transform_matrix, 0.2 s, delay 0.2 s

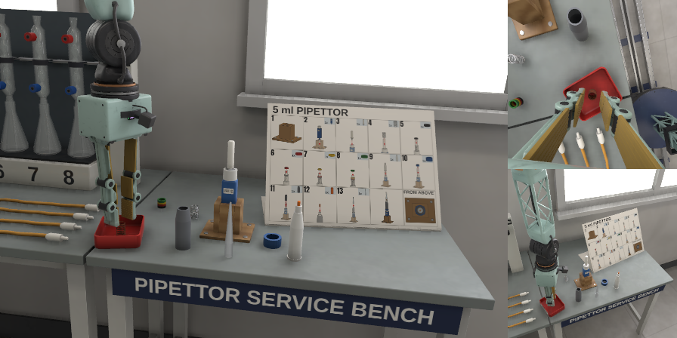R 468 391 62, 0 1 -100, -40 -92 -1, 34. Base. Camera 834 -448 430, -10 95 -29, 99 12 5
matrix: 0.915 -0.403 0.000 0.468 -0.403 -0.915 0.006 0.391 -0.002 -0.006 -1.000 0.062; gripper: 0.034
base: 0.000 0.000 0.000

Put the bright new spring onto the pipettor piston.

matrix: 0.943 -0.332 0.001 0.472 -0.332 -0.943 -0.003 0.396 0.002 0.003 -1.000 0.155
